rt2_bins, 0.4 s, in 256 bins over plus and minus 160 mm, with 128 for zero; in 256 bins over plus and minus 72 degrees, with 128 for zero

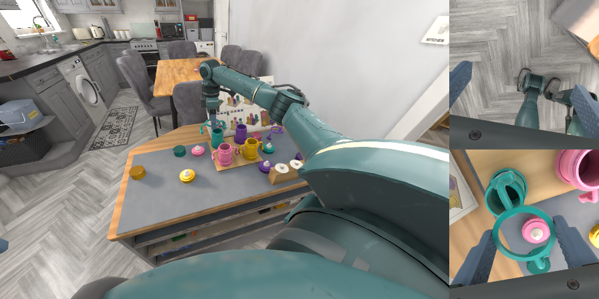R 581 -369 170, 0 1 -100, -88 47 1, 63. L 419 279 199, -1 1 -100, 11 -99 -1, 110. Base. Head -38 41. Camera 95 -52 514, 59 -47 -66, -62 -78 0

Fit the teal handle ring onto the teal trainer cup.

0 134 109 99 127 128 122 140 128 128 128 128 128 128 0 128 128 128 128 128
